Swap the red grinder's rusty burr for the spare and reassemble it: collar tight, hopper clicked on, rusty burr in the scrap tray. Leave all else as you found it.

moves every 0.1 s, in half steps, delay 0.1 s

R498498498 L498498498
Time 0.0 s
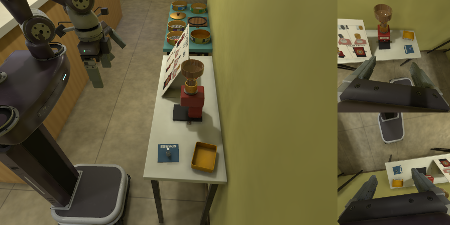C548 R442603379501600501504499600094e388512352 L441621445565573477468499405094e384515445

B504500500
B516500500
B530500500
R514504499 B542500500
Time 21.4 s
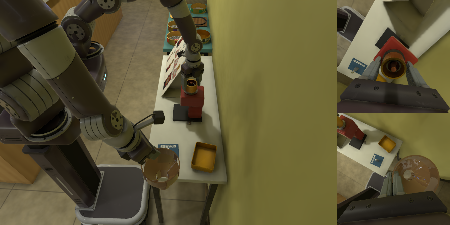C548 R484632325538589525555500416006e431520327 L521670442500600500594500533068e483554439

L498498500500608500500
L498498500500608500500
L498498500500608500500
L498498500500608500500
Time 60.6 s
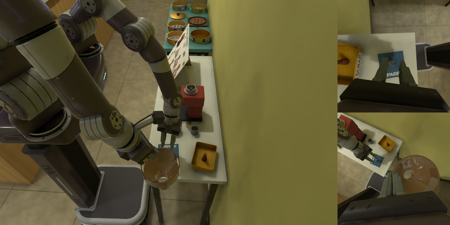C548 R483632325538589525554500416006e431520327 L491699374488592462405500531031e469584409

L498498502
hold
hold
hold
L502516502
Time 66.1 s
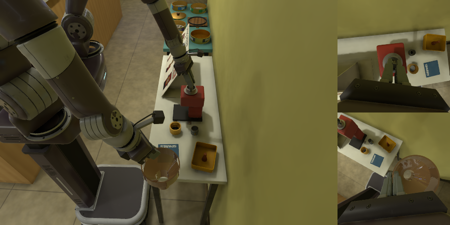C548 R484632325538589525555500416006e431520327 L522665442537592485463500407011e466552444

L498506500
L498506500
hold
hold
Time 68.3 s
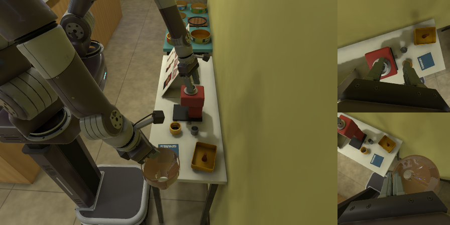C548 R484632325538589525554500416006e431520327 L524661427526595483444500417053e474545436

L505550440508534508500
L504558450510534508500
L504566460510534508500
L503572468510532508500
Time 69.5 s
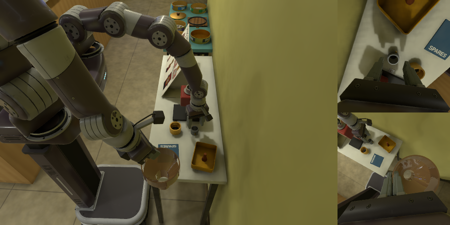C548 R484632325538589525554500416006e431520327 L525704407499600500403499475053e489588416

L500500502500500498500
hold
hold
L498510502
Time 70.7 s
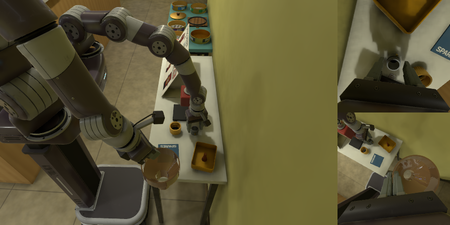C548 R484632325538589525555500416006e431520327 L525711408500600500403500476053e488595416

L498498500500500500460
L498498500500500500490
L498498500500500500490
L498498502500500500490
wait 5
L500472500500502500500
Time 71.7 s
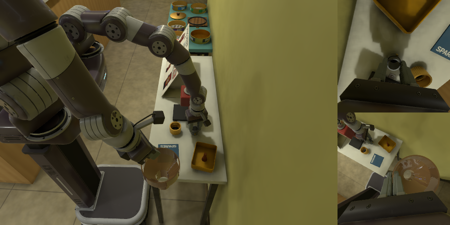C548 R484632325538589525555500416006e431520327 L525711408500600500403500476035e488595416

L500442500
L498418502500502500500
L498404506500504500500
L498398508
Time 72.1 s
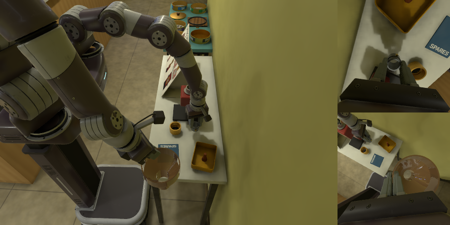C548 R484632325537589525555500416006e431520327 L525700408501600500403501477035e489584416

L497398512500504502500
L497400516500504502500
L497400522500504502500
L495402530500504502500
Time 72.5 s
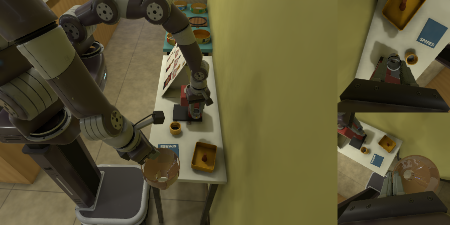C548 R484632325537589525555500416006e431520327 L525678410501600500402501480035e486563418

L492406538500504502500
L492412552
L491422564500504500500
L491440578
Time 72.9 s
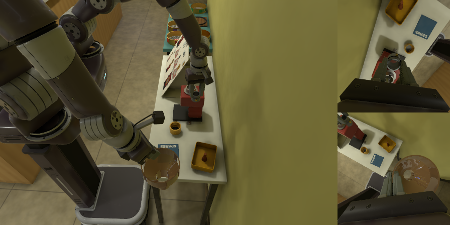C548 R484632325537589525555500416006e431520327 L524660417500600500401500483035e480547425

L488458588502504502500
L488486584
L491512572500502500500
L492536544500502500500
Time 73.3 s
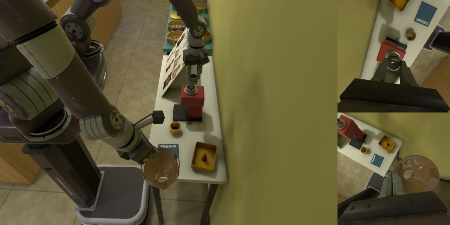C548 R483632325538589525555500416006e431520327 L522649436500600500401500486035e476540435

L495550516
L498546502
L500532500
L496514500
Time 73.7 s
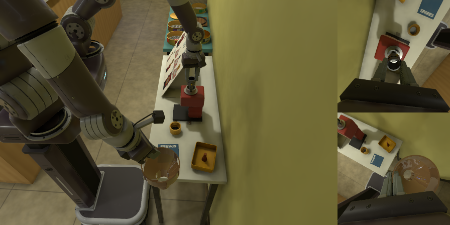C548 R484632325538589525554500416006e431520327 L521659442500600500401500487035e480546439

L496502502
hold
L498498500
hold
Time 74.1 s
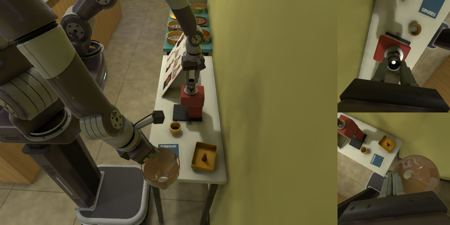C548 R483632325538589525555500416006e431520327 L521661442500600500401500487035e480548439

L498502500
L498504500
L498506500
L498506500
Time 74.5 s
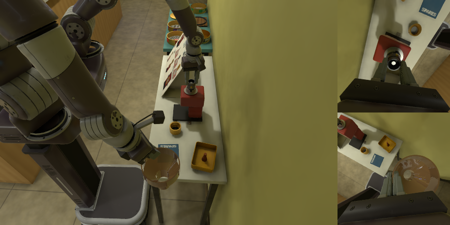C548 R484632325538589525555500416006e431520327 L521663442500600500401500487035e481548439

L498506500
L498506500
L498506500
L498506500
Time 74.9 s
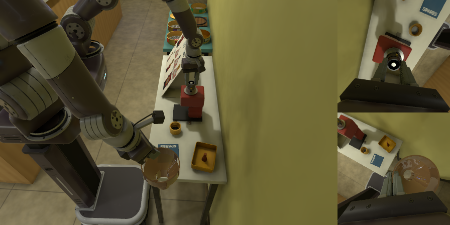C548 R484632325538589525555500416006e431520327 L521665442500600500401500487035e482550439

L498506500
L498506500
L498506500
L498506500
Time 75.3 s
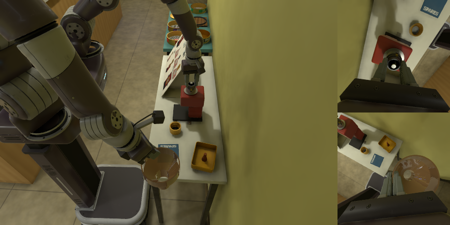C548 R484632325538589525555500416006e431520327 L521667442500600500401500487035e482551439

L498506500
L498506500
hold
hold
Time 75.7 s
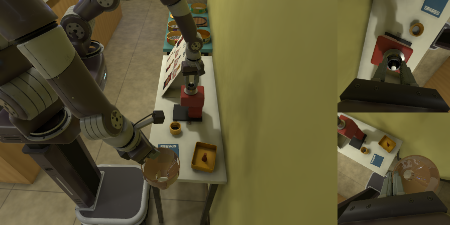C548 R484632325538589525555500416006e431520327 L521668442500600500401500487035e483553439

L498500500500500500519
hold
hold
hold
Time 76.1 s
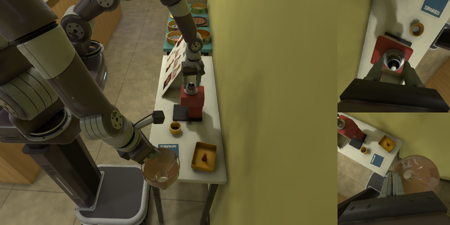C548 R484632325538589525555500416006e431520327 L521668442500600500401500487054e483553439

L498494502
L498474502
L496454496500500500526
L483456479500498500500
L470470461
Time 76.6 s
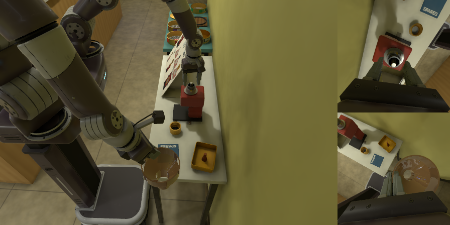C548 R484632325537589525555500416006e431520327 L521663441500600500401500487071e481549439

L457492440500496500500
L447516426
L447538426500496502500
L451554432500494502500
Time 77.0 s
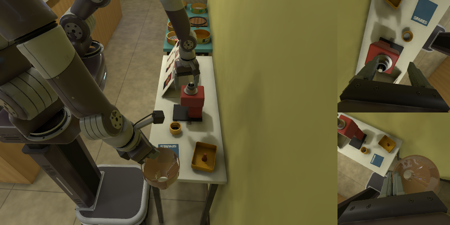C548 R483632325538589525554500416006e431520327 L512662429501600500401501485080e478544431

L458570444498494500500
L466580455498496500500
L473590467498496500500
L481596477498496498500
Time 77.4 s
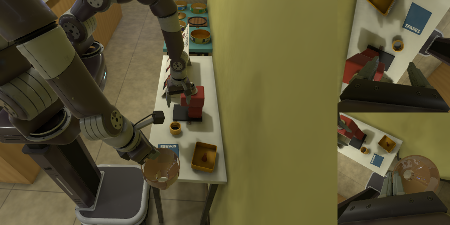C548 R484632325538589525555500416006e431520327 L504674417500600501402500481080e481554420

L487596485500496498500
L490590492500496498500
L494572496498496498500
L496550500
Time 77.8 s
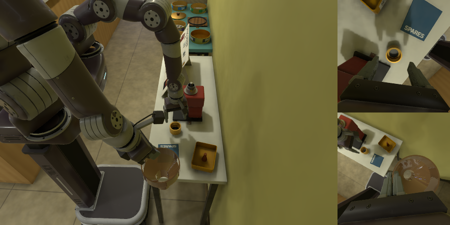C548 R484632325538589525554500416006e431520327 L501697412500600501403500478080e485572416

L498526502
L498508502
hold
L498498500500498500500
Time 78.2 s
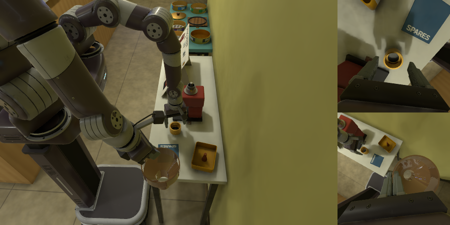C548 R484632325538589525555500416006e431520327 L501705412500600500403500477080e486579416

hold
hold
L500520502
L500542502
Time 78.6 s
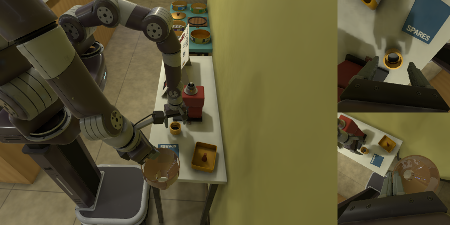C548 R484632325538589525555500416006e431520327 L501705412500600500403500476080e486579415

L500544502
L500536502
L498520502
hold
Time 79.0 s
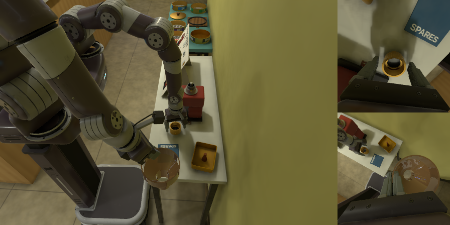C548 R484632325538589525554500416006e431520327 L501713412500600500403500476080e486588416

hold
L498500500500500500460
L498500500500500500460
L500498502500502500460
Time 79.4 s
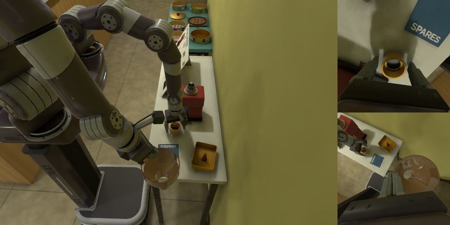C548 R483632325538589525555500416006e431520327 L501715412500600500403500476080e486589416

L498498502500502500490
L498498502500500498490
L498498500500498500490
hold
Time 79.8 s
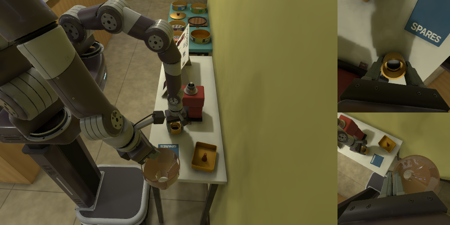C548 R484632325538589525555500416006e431520327 L501715412500600500403500477058e486589416

hold
hold
hold
hold
L498472502500508500500
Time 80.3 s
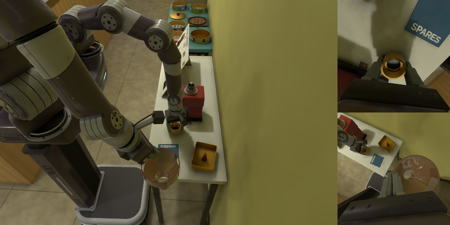C548 R484632325538589525555500416006e431520327 L501715412500600500403500476058e486589415

L500444502500516500500
L502426504500526500500
L502418506500534500500
L504414508500536500500
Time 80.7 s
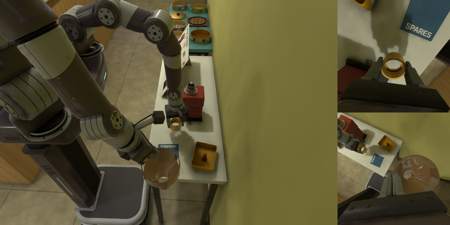C548 R484632325537589525555500416006e431520327 L501705412500600500401500488058e486579416

L505416512500536502500
L509416516500536502500
L513416519500538502500
L515420523500538502500
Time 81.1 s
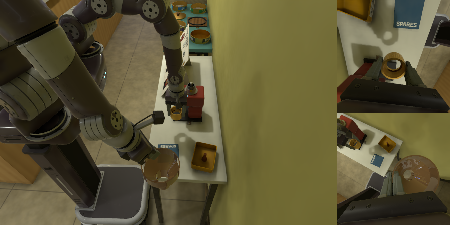C548 R484632325538589525555500416006e431520327 L502688414500600500401500512058e483562419

L517422529500536500500
L521424533500536500500
L524426537500538500500
L528430543500538500500
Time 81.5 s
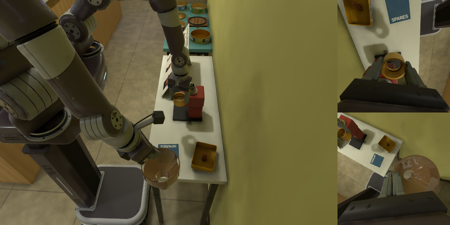C548 R484632325538589525555500416006e431520327 L506671420501600500408501539058e479548425

L532434547502536502500
L536440552502536500500
L538450556500536500500
L538474558500536500500
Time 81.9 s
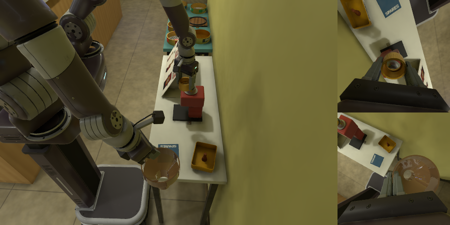C548 R484632325538589525555500416006e431520327 L514655431500600500425500567058e475540432

L534500553500532500500
L521536533502524500500
L507562514502518498500
L502558504500510498500
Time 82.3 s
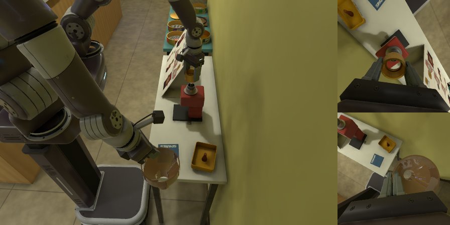C548 R484632325538589525554500416006e431520327 L521655441499600500443500582058e478544438

L498540500
L496518500
hold
L498498500
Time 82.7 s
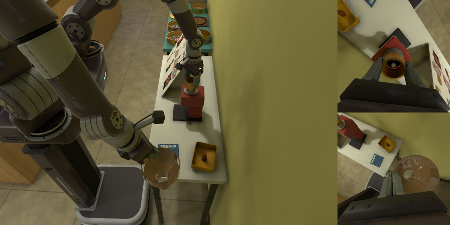C548 R484632325538589525555500416006e431520327 L521665442500600500447500585058e481551439

hold
hold
hold
L498502500
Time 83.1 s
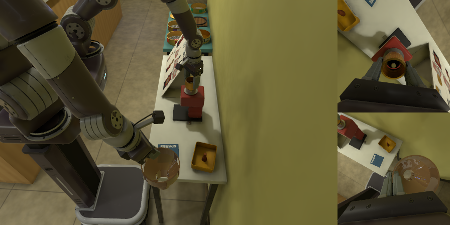C548 R484632325538589525555500416006e431520327 L521665442500600500447500585058e482551439

L498506500500492500500
L498504500500456500500
L498502500500418498500
L498502500502400498500
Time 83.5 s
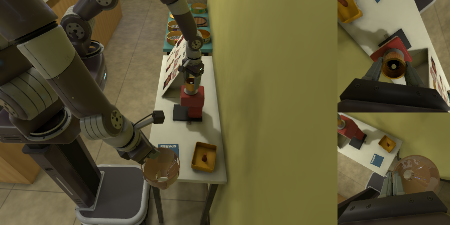C548 R484632325538589525555500416006e431520327 L521667442500600500428500570058e482552439

L496504500500396500500
L496504500500398500500
L498506500500398500500
L500504500500396500500
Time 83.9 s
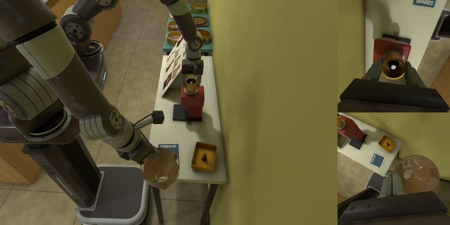C548 R483632325538589525554500416006e431520327 L521667442500600500400500508059e482552439

L500500502502396498500
Re498500500 L496498500502398498500e506496500
L498496500500398498500
L498498500500398500500
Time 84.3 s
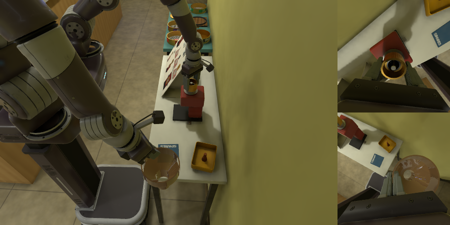C548 R484632325538589525555500416006e431521327 L521668442500600500432500427058e483552439

L498498500500404500500
L498498500502442500500
L498498500502480500500
hold
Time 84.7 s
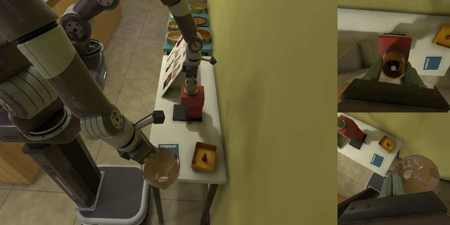C548 R484632325538589525555500416006e431521327 L521668442500600500480500402058e483553439

hold
L498500500
L498502500
L498502500
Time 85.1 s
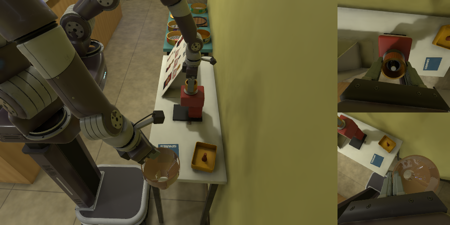C548 R484632325538589525555500416006e431521327 L521669442500600500482500402059e483553439

L496502500500508500500
L496502500500546500500
L496502500500586500500
L498502500498606500500
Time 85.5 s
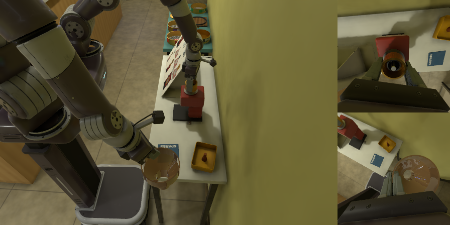C548 R484632325538589525555500416006e431521327 L521669442500600500459500409058e483553439

L498502500498610500500
L498502500498608500500
L498502500498608502500
L498502500498610502500
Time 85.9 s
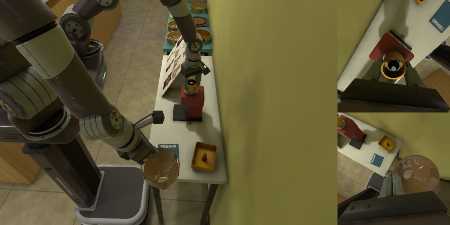C548 R483632325538589525554500416006e431521327 L521669442501600501409501459058e483553439

L498502500498610502500
L498502500498608502500
L498502500500608502500
L498502500500610502500
